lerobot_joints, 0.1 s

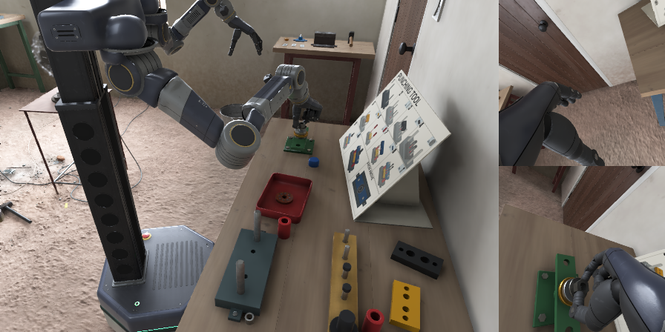R joints 28 63 -72 84 54 -67 10, 567 -40 897, 0 -1 -100, 78 63 0, 8, tips 19 30 107, 18 62 108, 6 45 62, -10 42 56, -22 41 51. L joints 78 73 -54 116 70 -97 24, 425 337 1052, 0 0 -100, -100 0 0, 96, tips 15 12 123, 21 -106 124, 4 -106 125, -13 -107 122, -28 -104 102. Torso joints 549. Base. Camera 227 -1031 1425, 13 82 -55, 99 -15 0
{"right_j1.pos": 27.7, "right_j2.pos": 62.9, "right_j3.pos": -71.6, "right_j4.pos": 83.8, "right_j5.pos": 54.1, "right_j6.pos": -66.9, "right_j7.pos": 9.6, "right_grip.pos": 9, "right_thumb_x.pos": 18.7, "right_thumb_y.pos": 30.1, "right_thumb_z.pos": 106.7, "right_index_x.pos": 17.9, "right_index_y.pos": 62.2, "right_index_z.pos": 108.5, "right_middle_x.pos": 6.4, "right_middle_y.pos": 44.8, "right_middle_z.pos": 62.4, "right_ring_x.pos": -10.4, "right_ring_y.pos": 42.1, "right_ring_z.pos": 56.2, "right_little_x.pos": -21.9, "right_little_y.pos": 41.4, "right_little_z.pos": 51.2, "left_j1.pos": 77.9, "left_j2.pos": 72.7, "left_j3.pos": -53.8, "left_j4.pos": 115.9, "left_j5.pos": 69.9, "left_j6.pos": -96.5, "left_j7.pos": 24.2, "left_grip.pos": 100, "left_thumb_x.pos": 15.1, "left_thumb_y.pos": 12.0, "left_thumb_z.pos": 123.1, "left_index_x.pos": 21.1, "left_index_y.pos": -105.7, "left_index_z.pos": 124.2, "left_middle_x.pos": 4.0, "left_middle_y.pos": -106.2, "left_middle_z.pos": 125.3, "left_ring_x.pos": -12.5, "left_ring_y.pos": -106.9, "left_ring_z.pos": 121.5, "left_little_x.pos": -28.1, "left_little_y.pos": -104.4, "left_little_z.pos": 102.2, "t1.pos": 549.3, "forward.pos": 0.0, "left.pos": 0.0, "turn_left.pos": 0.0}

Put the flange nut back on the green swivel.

{"right_j1.pos": 27.7, "right_j2.pos": 62.2, "right_j3.pos": -71.9, "right_j4.pos": 83.5, "right_j5.pos": 53.6, "right_j6.pos": -66.3, "right_j7.pos": 9.4, "right_grip.pos": 0, "right_thumb_x.pos": 19.8, "right_thumb_y.pos": 46.8, "right_thumb_z.pos": 98.2, "right_index_x.pos": 21.8, "right_index_y.pos": 45.4, "right_index_z.pos": 98.7, "right_middle_x.pos": 6.4, "right_middle_y.pos": 44.8, "right_middle_z.pos": 62.3, "right_ring_x.pos": -10.1, "right_ring_y.pos": 41.9, "right_ring_z.pos": 56.2, "right_little_x.pos": -21.3, "right_little_y.pos": 40.9, "right_little_z.pos": 51.5, "left_j1.pos": 77.9, "left_j2.pos": 72.7, "left_j3.pos": -53.8, "left_j4.pos": 115.9, "left_j5.pos": 69.9, "left_j6.pos": -96.5, "left_j7.pos": 24.2, "left_grip.pos": 100, "left_thumb_x.pos": 15.1, "left_thumb_y.pos": 12.0, "left_thumb_z.pos": 123.1, "left_index_x.pos": 21.1, "left_index_y.pos": -105.7, "left_index_z.pos": 124.2, "left_middle_x.pos": 4.0, "left_middle_y.pos": -106.2, "left_middle_z.pos": 125.3, "left_ring_x.pos": -12.5, "left_ring_y.pos": -106.9, "left_ring_z.pos": 121.5, "left_little_x.pos": -28.1, "left_little_y.pos": -104.4, "left_little_z.pos": 102.2, "t1.pos": 549.3, "forward.pos": 0.1, "left.pos": 0.1, "turn_left.pos": 0.0}
